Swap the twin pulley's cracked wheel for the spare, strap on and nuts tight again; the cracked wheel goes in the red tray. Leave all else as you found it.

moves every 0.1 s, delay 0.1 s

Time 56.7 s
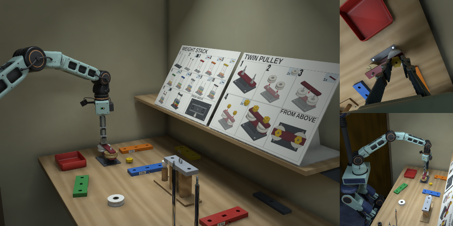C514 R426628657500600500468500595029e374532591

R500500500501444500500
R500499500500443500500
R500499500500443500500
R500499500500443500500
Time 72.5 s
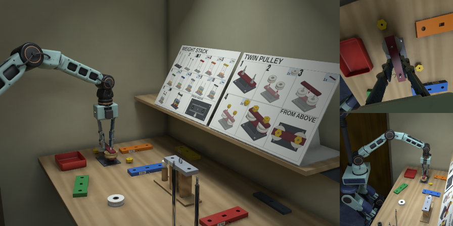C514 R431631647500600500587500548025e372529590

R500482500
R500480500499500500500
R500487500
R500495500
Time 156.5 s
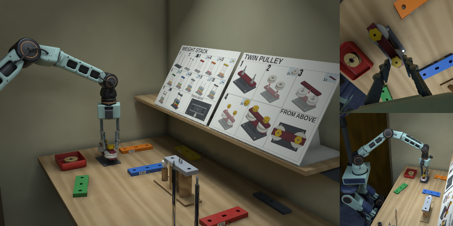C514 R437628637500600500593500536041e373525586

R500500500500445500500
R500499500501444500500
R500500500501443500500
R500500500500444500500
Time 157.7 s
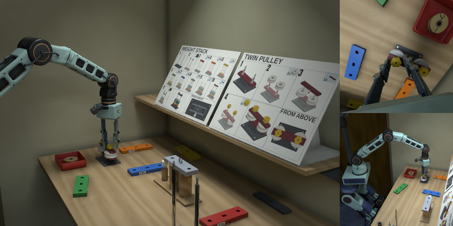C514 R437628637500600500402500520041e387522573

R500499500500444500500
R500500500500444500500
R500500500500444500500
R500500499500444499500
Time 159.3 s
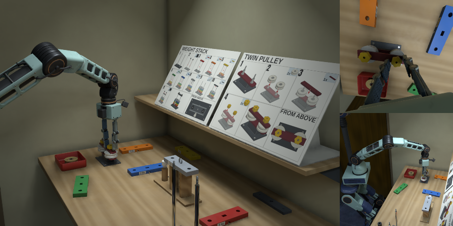C514 R437628637500600500580500440041e401528562

hold
hold
R500500501500502500500
R500500500500520500500
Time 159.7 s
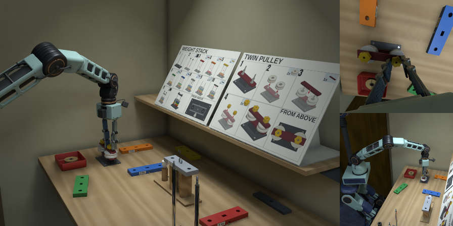C514 R437628637500600500580500440030e401528562

R500500500501542500500
R500500500501553501500
R500500500500556501500
R500500500500557501500
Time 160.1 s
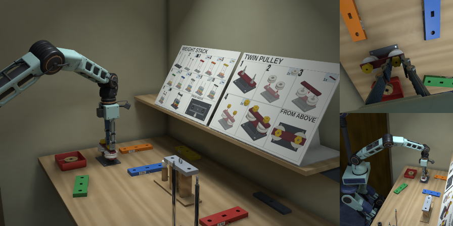C514 R437628637500600500529500404030e398526565

R500500500500556500500
R500500500500556500500
R500500500500557500500
R500500500500556500500
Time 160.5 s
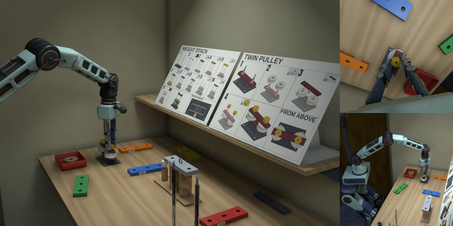C514 R437628637500600500455500411029e394524568

R500500500499556500500
R499500500499556501500
R499500500500556501500
R499500500500557501500
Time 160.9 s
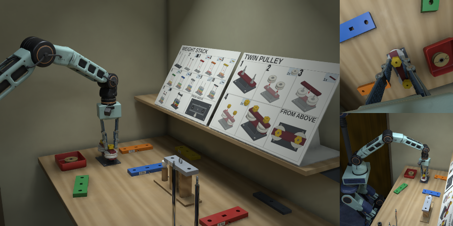C514 R437628637500600501401500485029e388522573

R499500500500557501500
R499500500500556501500
R499500500500556501500
R499500500500556501500
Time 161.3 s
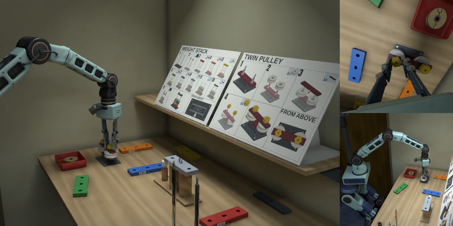C514 R437628637501600500418500558029e384522576

R499500500500556501500
R499500500500557501500
R499501500500556501500
R499501500500556501500
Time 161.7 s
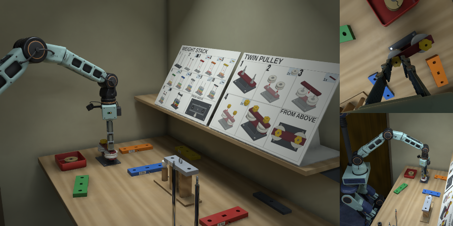C514 R437628637500600500490500599029e379523581

R499501500500556501500
R499501500500557500500
R499501500500556500500
R499501500500556500500
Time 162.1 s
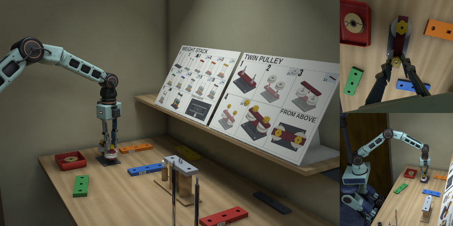C514 R437628637500600500576500565029e374524586

R499501501500556500500
R500501501500556501500
R500501501500557501500
R500501501500557501500
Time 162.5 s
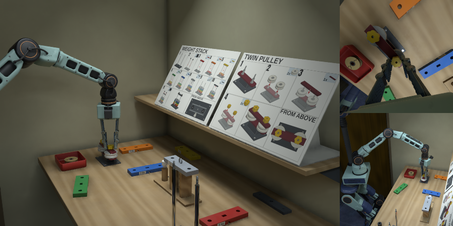C514 R437628637500600500600500496029e371526589

R500501501500555501500
R500501501500537500500
R500500501500515500500
hold
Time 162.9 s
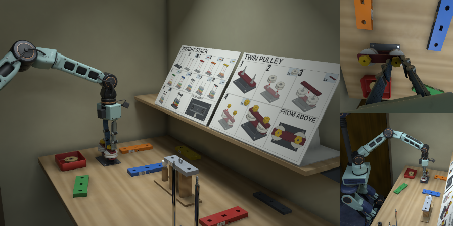C514 R437629637500600500571500429029e367528592

hold
R500500501500499500511
hold
hold
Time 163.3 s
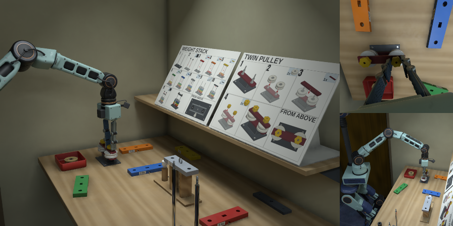C514 R437629637500600500569500427034e367529592

hold
R501501499500498500500
R500501499500481500500
R500500499500458500500
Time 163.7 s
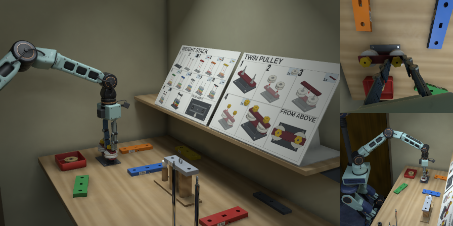C514 R437629637500600500573500431041e368528592

R500499499500447500500
R500500500500445500500
R500500501500443500500
R501499500500443500500
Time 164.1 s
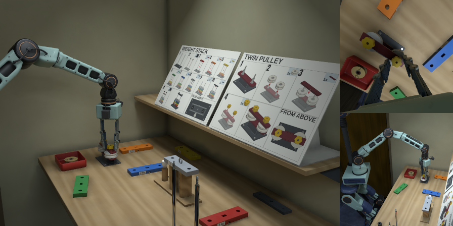C514 R437629637500600500600500504041e372526588

R500499500500444500500
R500500500501444500500
R500500500501444500500
R500500499500444500500
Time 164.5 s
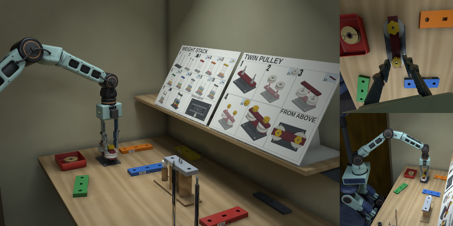C514 R437629637500600500570500571041e375524585

R500500500500443500500
R500500500500443500500
R500500500501444500500
R500500500501444500500
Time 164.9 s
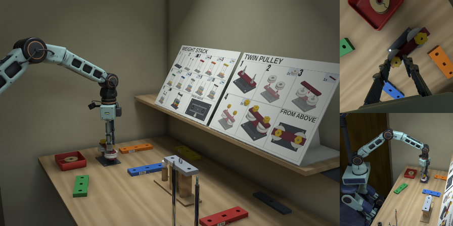C514 R437629637500600500481500598041e381523579

R500499500500444499500
R500500500500443499500
R500500500500444500500
R500500499500444500500
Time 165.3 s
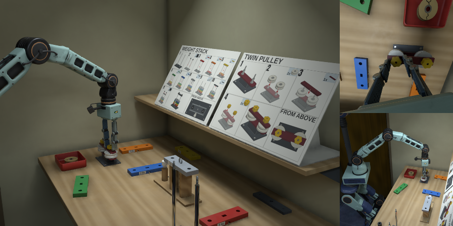C514 R437629637500600500413500549041e386522575

R500500500500444500500
R500500500500443500500
R500500500500444500500
R500500500500444500500
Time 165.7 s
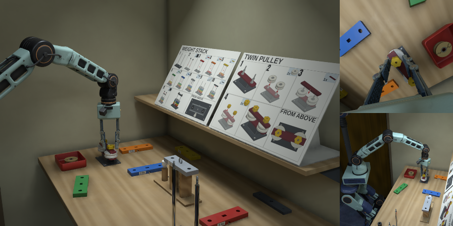C514 R437629637500600500406500467041e390523571

R500500500500444500500
R500500500500443500500
R500500500501444500500
R500500500501445500500
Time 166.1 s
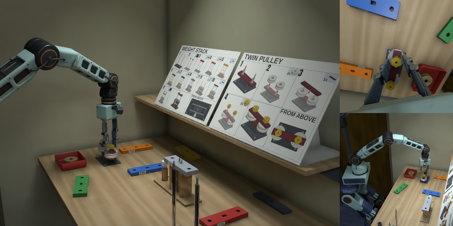C514 R437628637500600500454500411041e394524568

R500500500500444500500
R499500500500444499500
R500500500500444499500
R500500500500445500500
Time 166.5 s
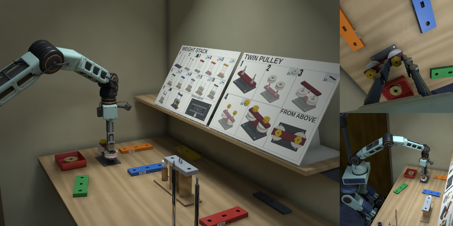C514 R437629637500600500537500407041e399526564

R500501500500462500500
R500500500500485500500
hold
R500500500
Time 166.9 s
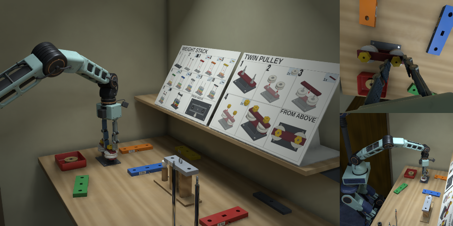C514 R437628637500600500580500440041e401528562

R501501500500501500474
R500500500
hold
hold
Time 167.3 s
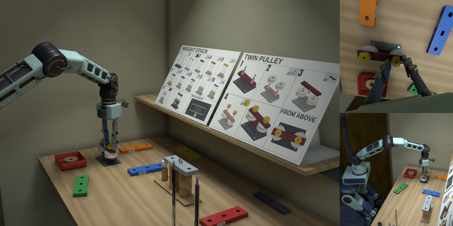C514 R437629636500600500580500440030e401528562

hold
hold
R500500500501501500500
R500500500501519501500
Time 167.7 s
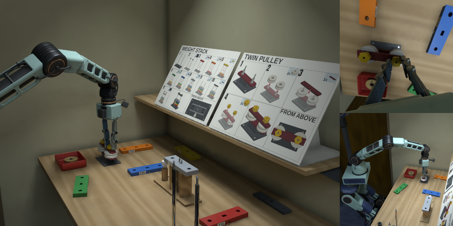C514 R437629636500600500580500440029e401528562

R500500500500542501500
R499500500500554501500
R499500500500557501500
R499500500500556501500
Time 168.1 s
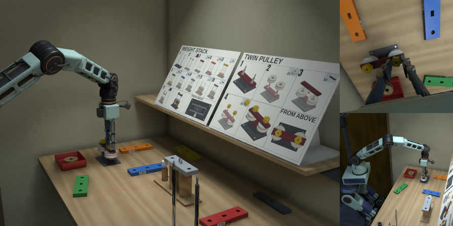C514 R437629636500600500528500404029e397526565

R499500500500556500500
R500500500500556500500
R500500500500556500500
R500500500500556500500
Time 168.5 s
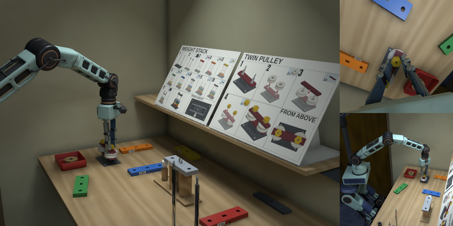C514 R437629637500600500456500410029e394524568

R500500500500557501500
R500500500500557501500
R499500500500556501500
R499500500500557501500
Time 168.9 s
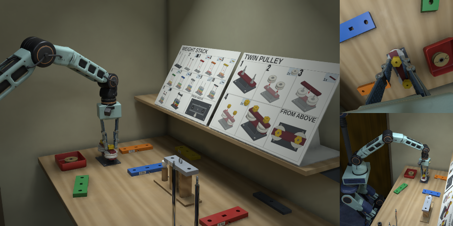C514 R437629637500600501403500475029e389523572

R500500500499557501500
R500500500500556501500
R500500500500556501500
R499500500500556501500
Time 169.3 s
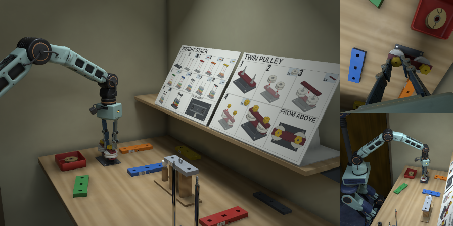C514 R437629637500600500425500566029e383522577

R499500500500556501500
R499500500500557501500
R500500500500557501500
R499500500500556501500
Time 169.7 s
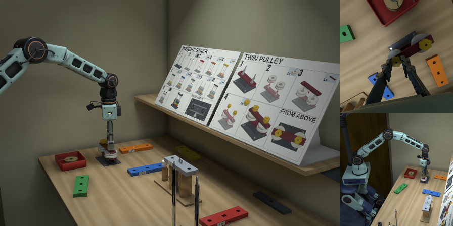C514 R437629637500600500490500600029e379523580

R499500500500556500500
R499500500500556500500
R499500500500556500500
R500500500500557501500
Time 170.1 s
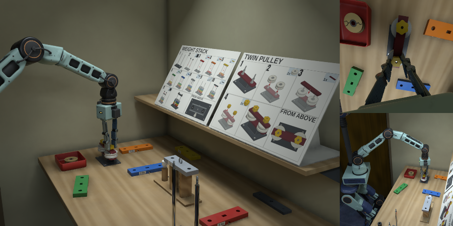C514 R437629637500600500576500565029e374524586

R500500500500557501500
R500500500499556501500
R500500500499556501500
R500500500500549501500
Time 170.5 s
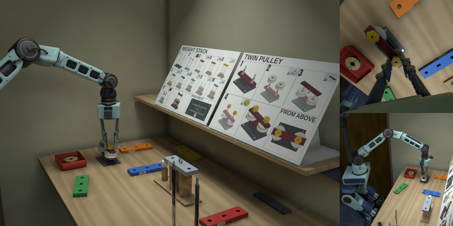C514 R437629637500600501600500495029e371526589

R500500500500539501500
R500500500500531501500
R500500500500525501500
R500500500500517500500
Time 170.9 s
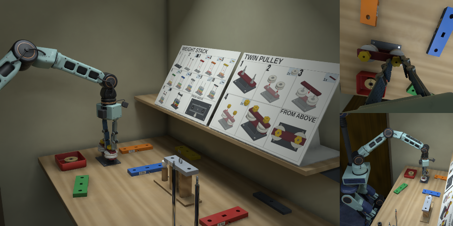C514 R437629637500600500576500435029e367528592

hold
hold
R500500500500502500531
hold
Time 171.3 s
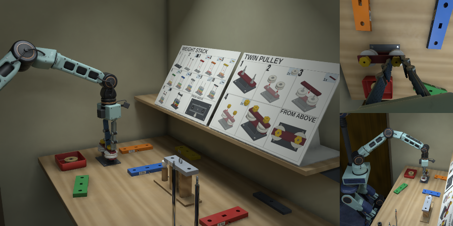C514 R437629637500600500570500429029e367528592

hold
hold
hold
hold
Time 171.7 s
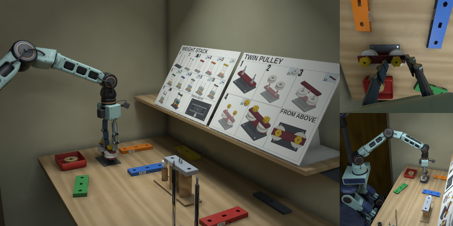C514 R437629637500600500569500428060e367528592

hold
R500491500
R499480499
R492473491503502497500
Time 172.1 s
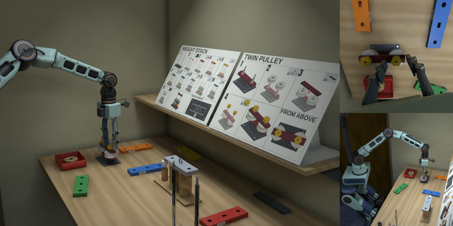C514 R437626637500600500569500427060e367528592

R482475480506505494500
R480479478509505490500
R486486484511503486500
R490490489513502484500e461468473
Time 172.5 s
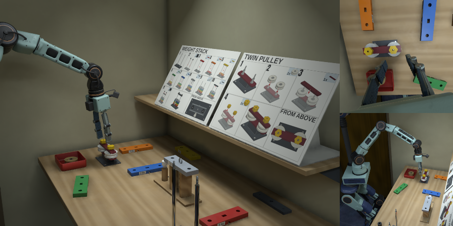C514 R430615629515598514564501423060e351508580

R491490490513502484500e465474473
R492491490512502484500
R494492491512502484500
R495493492511501486500
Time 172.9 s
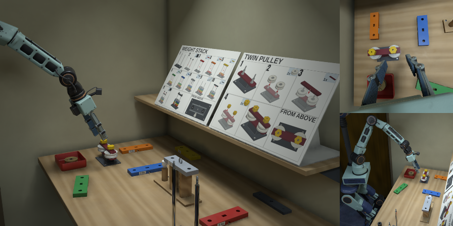C514 R427612625536588530563501422060e341499570

R496495494508500489500
R497496495506501491500
R497496495506501492500
R497494494507500490500
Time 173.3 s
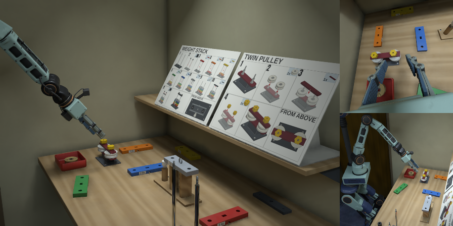C514 R424610622552575541562500421060e347491552

R496491493509500487500
R493492497510499489500
R495496500506499494500
hold
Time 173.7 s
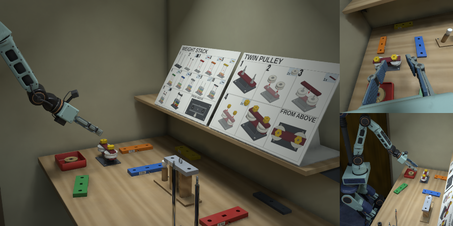C514 R423607620562562549562500421060e350490547

hold
hold
hold
hold
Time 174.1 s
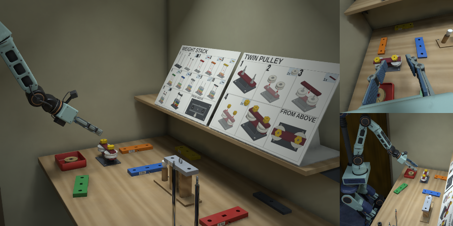C514 R423607620562561549562500421060e351490547

hold
hold
hold
hold
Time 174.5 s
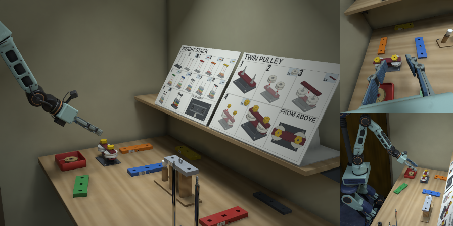C514 R423607620562561549562500421060e351490547

done
